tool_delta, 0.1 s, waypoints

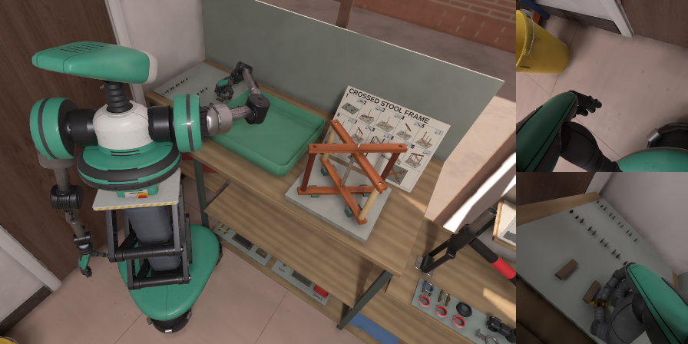R -122 966 1354, 0 100 0, -90 0 43, 4, tips 18 32 107, 18 59 108, 6 43 69, -10 40 62, -21 39 56. L -715 1508 677, 46 88 12, 74 -45 51, 96, tips 15 12 123, 21 -106 124, 4 -106 125, -13 -107 122, -28 -104 102. Base. Camera 1829, 4 75 66, 100 -6 0

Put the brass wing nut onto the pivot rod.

R500500500500500500496t500506497i501493496m500500498r500500498l500501499 L501500500500500500500 B500500500
